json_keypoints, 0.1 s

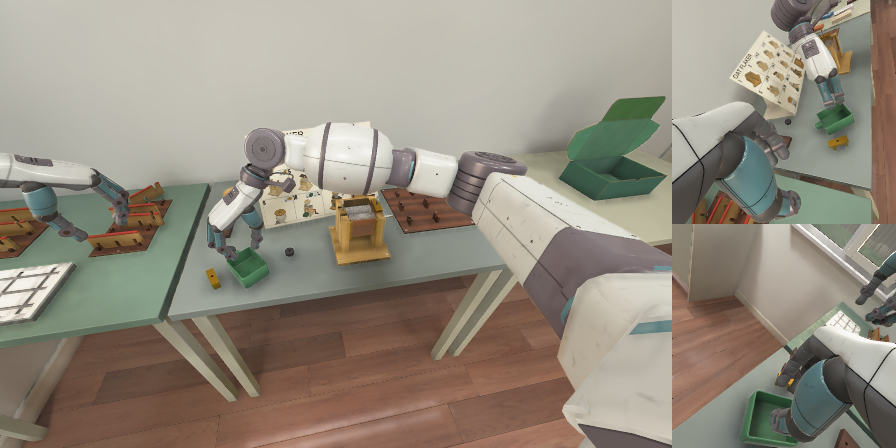R 694 -61 113, -1 0 -100, 0 100 0, 33, tips 21 31 153, 30 85 155, 5 85 154. L 791 182 224, 0 0 -100, -33 95 0, 48, tips 21 -24 153, 30 -92 155, 6 -92 154. Base. Head -30 41. Camera 210 -43 566, 65 -38 -66, -51 -86 0
{"right": {"points": [694.7, -61.0, 233.3, 694.0, -87.9, 113.4, 694.1, -34.9, 113.2], "thumb": [21.3, 31.4, 153.1], "index": [30.3, 84.5, 154.7], "middle": [5.4, 85.0, 154.4]}, "left": {"points": [791.3, 181.5, 344.5, 780.0, 213.5, 224.5, 802.1, 149.6, 224.4], "thumb": [21.0, -23.7, 153.4], "index": [29.6, -91.6, 155.0], "middle": [6.1, -91.8, 154.4]}, "base": [0.0, 0.0, 0.000], "head": [-0.531, 0.722]}

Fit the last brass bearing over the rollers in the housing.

{"right": {"points": [710.0, -9.5, 217.3, 712.1, -36.1, 97.3, 709.4, 17.0, 97.2], "thumb": [21.5, 30.9, 153.1], "index": [30.3, 84.6, 154.6], "middle": [5.5, 85.1, 154.4]}, "left": {"points": [791.3, 181.6, 344.0, 780.0, 213.6, 224.0, 802.1, 149.7, 223.9], "thumb": [20.9, -23.7, 153.4], "index": [29.6, -91.9, 154.7], "middle": [6.0, -91.1, 154.0]}}
